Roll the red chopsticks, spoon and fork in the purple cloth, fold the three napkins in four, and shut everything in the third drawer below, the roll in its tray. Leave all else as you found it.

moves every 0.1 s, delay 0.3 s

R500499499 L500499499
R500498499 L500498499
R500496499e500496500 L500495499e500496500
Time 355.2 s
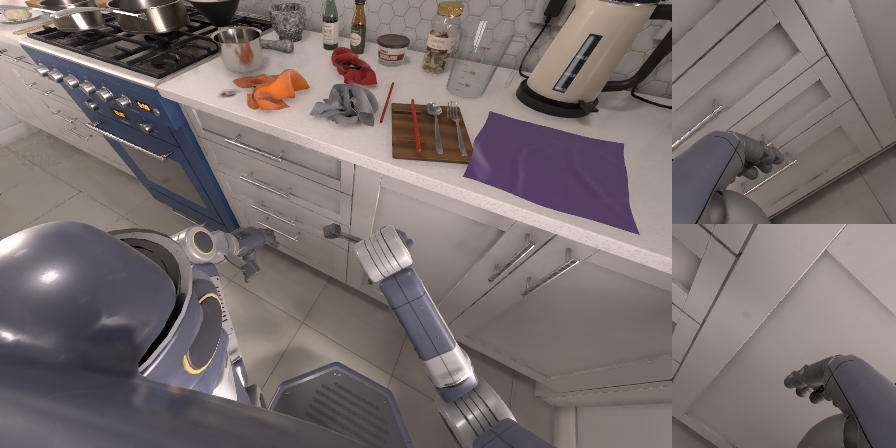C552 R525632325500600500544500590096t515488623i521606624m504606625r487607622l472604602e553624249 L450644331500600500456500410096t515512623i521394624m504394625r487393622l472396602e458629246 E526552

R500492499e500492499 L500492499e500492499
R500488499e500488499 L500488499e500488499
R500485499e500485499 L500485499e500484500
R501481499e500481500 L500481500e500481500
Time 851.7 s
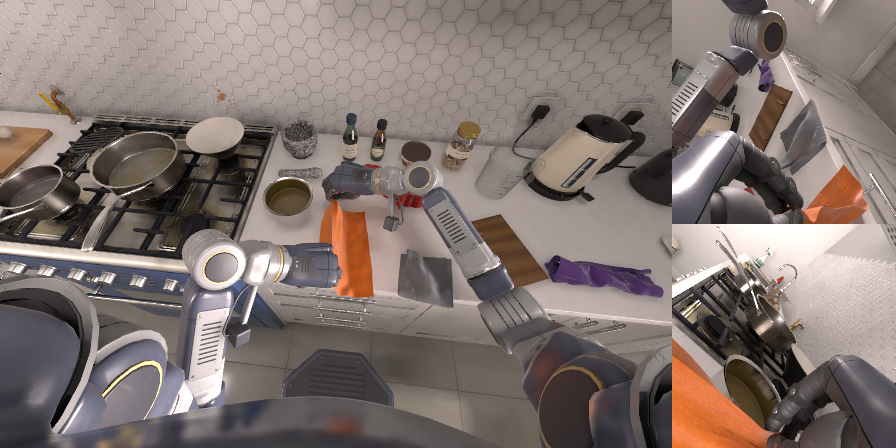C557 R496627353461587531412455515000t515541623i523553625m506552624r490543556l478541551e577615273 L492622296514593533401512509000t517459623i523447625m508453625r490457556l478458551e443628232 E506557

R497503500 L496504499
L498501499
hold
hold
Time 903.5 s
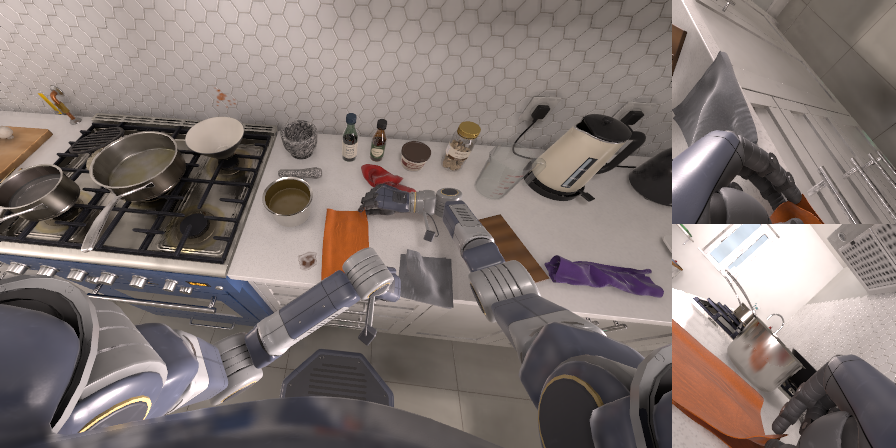C557 R520656362435573522425433501000t515536624i516558625m506543574r490541565l478540559e572609283 L519658299465589528407463501010t515466625i523441626m506441625r490460566l478461560e450629255 E506557

Ri500502500
hold
Rt500497500i499503500 Lt500503500i500496500m500497500
R500499499i499503500 L500499499
R502498499t500497500i499503500 L502499499t500504500i500496500m500496500
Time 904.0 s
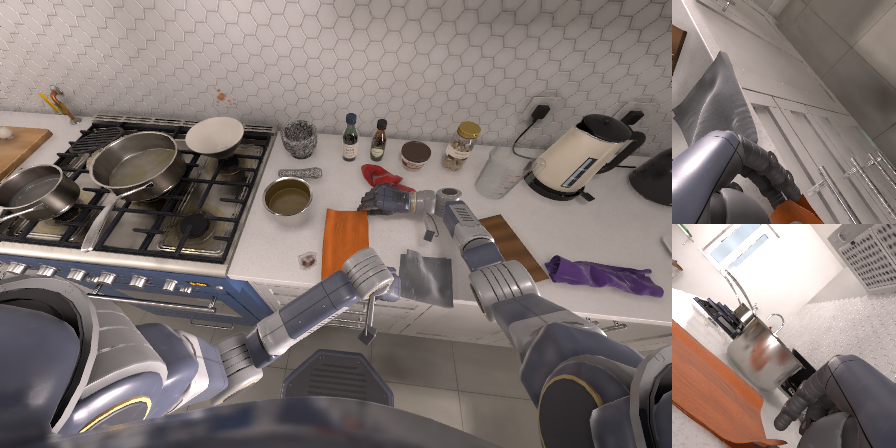C557 R520656362435573522425433501005t515532624i516561625m506544574r490540566l479540559e572609283 L519658299465589528407463501015t515468625i523439626m506438625r490460566l478461560e450629255 E506557

R504498498i500502500 L504498499
R507498498 L507498499
R511498498 L509498498
R513497498t501498500i500502500 L510498498t501501500i500498500m500499500
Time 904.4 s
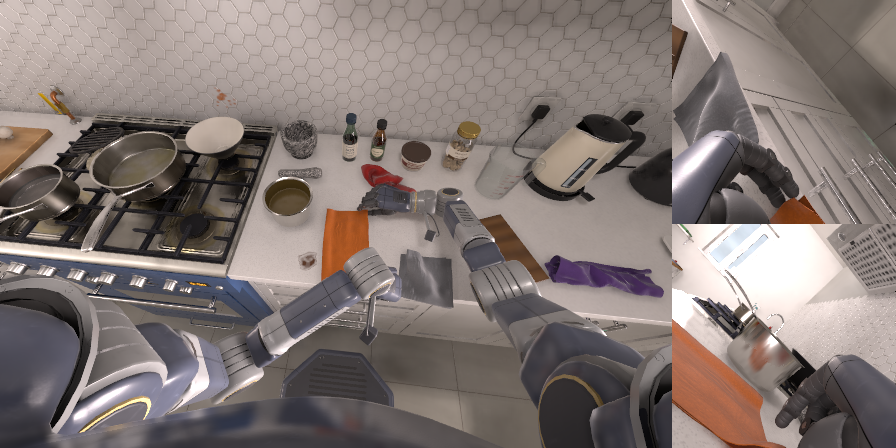C557 R521656362435573522425433501010t515529624i515564625m506544574r490540566l479540559e573609284 L520658299465589527407463501023t515472625i523435625m506434625r490460566l478461560e451629256 E506557

R513496496 L511496497
R512490493t500496500i499504500 L509492494t500503500i500497500m500497500
R512483489i500504500 L506486491
R512477486t500495500i500505500 L503481489t500504500i500496500m500496500
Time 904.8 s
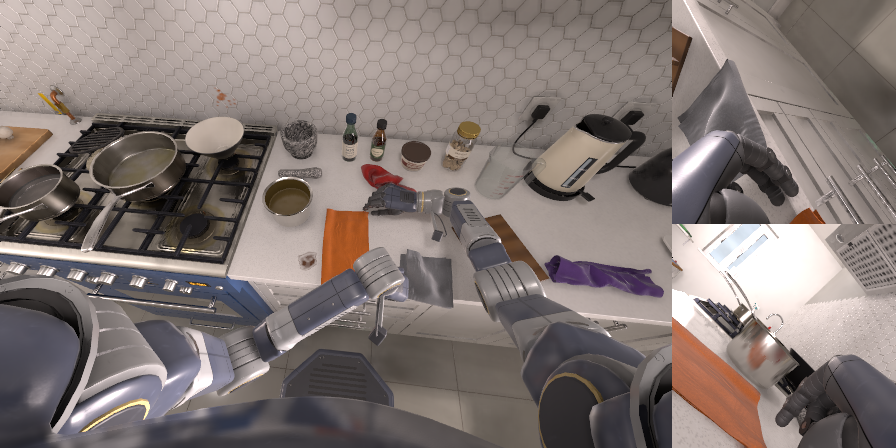C557 R525655361435573522425433501011t515528624i515565625m506544574r490540566l479540559e574609283 L524657299464589528407463501025t515473625i523433625m506433625r490460566l478461560e453628258 E506557

R512474484e514506480 L502479488
R510477486e512504484 L501482489
R507482490 L501486491
R503489493 L500491495
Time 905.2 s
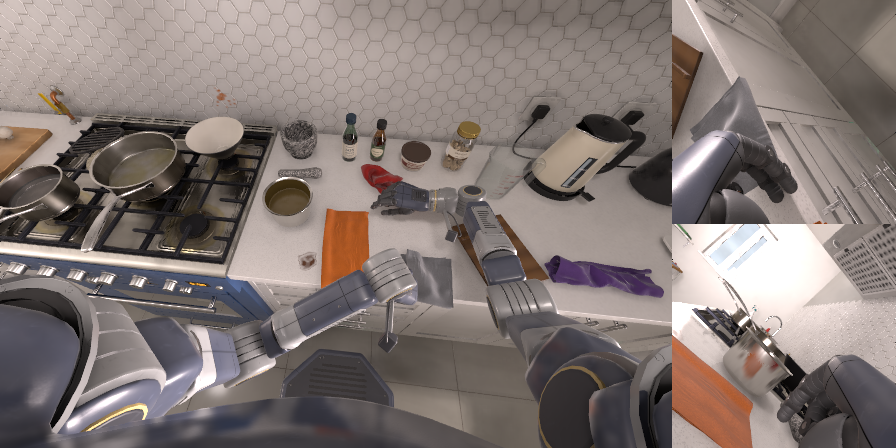C557 R531648357435573522425434501018t515523624i515570625m506544574r490540566l479540559e579612276 L527650295465589528407463501032t515477625i523429626m506429625r490460566l478461560e456628261 E506557

R501495497
hold
hold
hold
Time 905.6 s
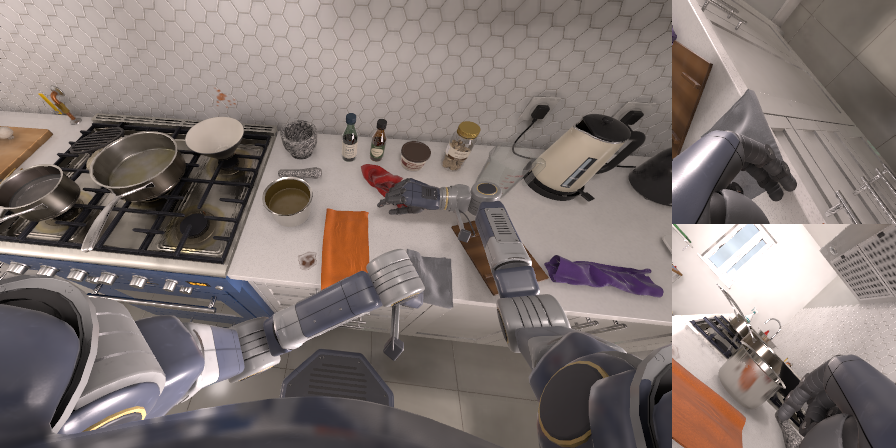C557 R534641353435573522425433501021t515522624i515572625m506544574r490540566l479540559e582614271 L527645293465589528407463501035t515478625i523428626m506428625r490460566l478461560e458627263 E506557

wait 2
B494497500
B484492500
B472486500
B461481500
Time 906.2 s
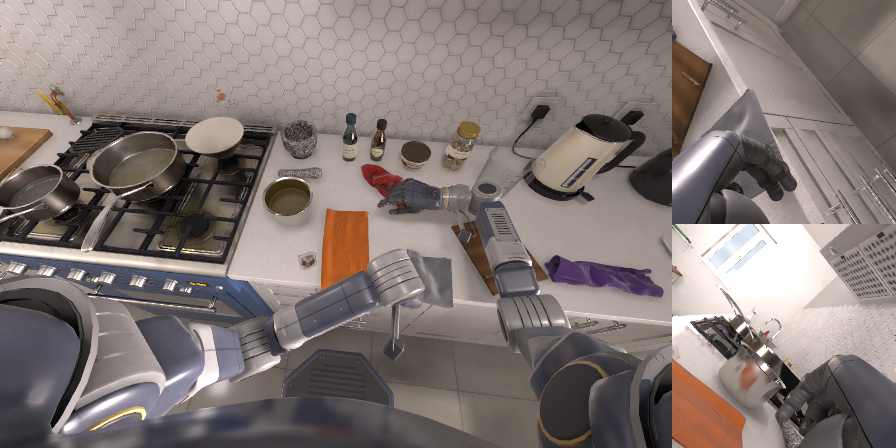C557 R534641353435573522425433501021t515522624i515572625m506544574r490540566l479540559e582614271 L527645293465589527407463501035t515478625i523428626m506428625r490460566l478461560e458627263 E506557

B453476500
B447474500
B444472499
B444472499
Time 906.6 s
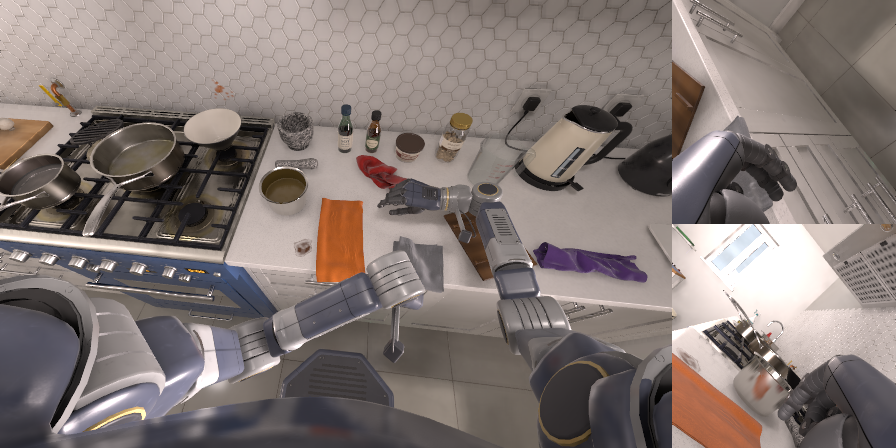C557 R534641352435573521425434501021t515522624i515572625m506544574r490540566l479540559e582614271 L527645291465590527407463501035t515478625i523428626m506428625r490460566l478461560e458627264 E506557

B446473500
B451476500
B457479500
B466483500
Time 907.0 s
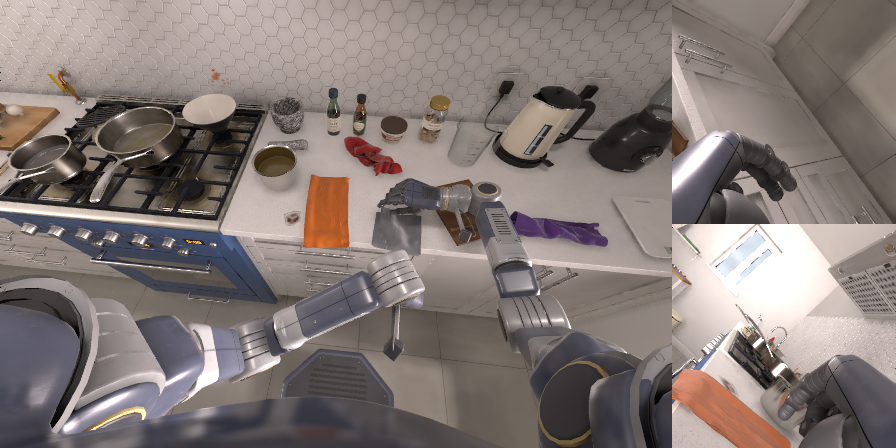C557 R534641354435573522425433501021t515522624i515572625m506544574r490540566l479540559e581614274 L527645293464589528407463501035t515478625i523428626m506428625r490460566l478461560e457627266 E506557

L498500501500500500500 B477488500
B489494500
hold
hold
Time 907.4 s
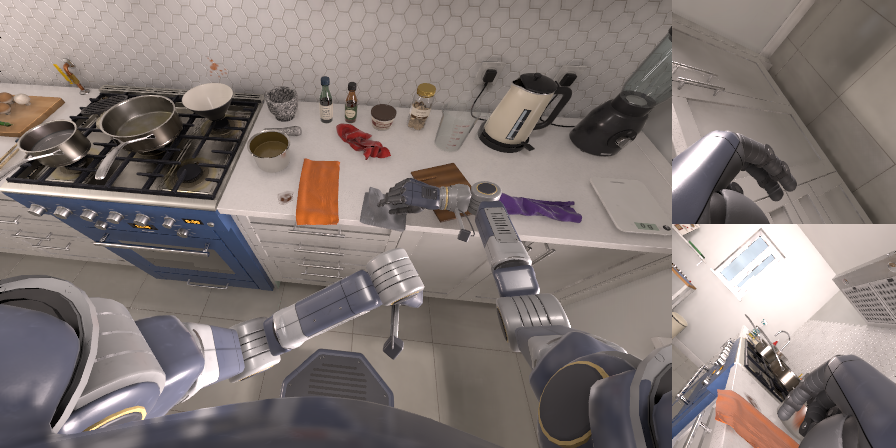C557 R534641354435573522426433501021t515522624i515572625m506544574r490540566l479540559e581614274 L527645294464589528407463501035t515478625i523428626m506428625r490460566l478461560e457627266 E506557

hold
hold
hold
hold
